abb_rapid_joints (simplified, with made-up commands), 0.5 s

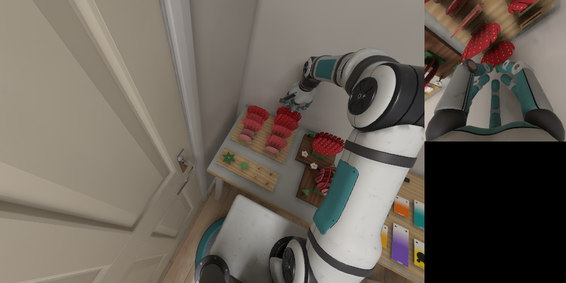R joints -15 37 88 -6 42 19, 695 155 176, 23 -1 -97, 97 0 23, 24, tips 0 -20 146, 20 -5 147, 11 16 147, -11 16 147, -19 -6 147. Torso joints 710. Base. Camera 1 220 831, 44 24 -87, 48 -88 0
MoveAbsJ [-15.1,37.3,88.4,-5.8,41.7,19.3], v10, fine, tool0;
g_MoveTo 23.7;
Set_thumb [0.0,-20.4,146.2];
Set_index [19.8,-5.1,147.0];
Set_middle [11.1,16.0,146.6];
Set_ring [-11.2,16.0,146.5];
Set_little [-19.2,-5.5,147.0];
Set_torso [710.1];
Set_base [0.0,0.0,0.0];

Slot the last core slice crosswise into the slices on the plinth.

MoveAbsJ [-14.8,38.8,87.8,-6.2,39.1,19.4], v40, fine, tool0;
g_MoveTo 23.0;
Set_thumb [0.0,-19.6,146.2];
Set_index [18.8,-5.6,146.5];
Set_middle [11.1,16.2,146.6];
Set_ring [-11.6,15.9,146.9];
Set_little [-19.5,-5.5,147.0];
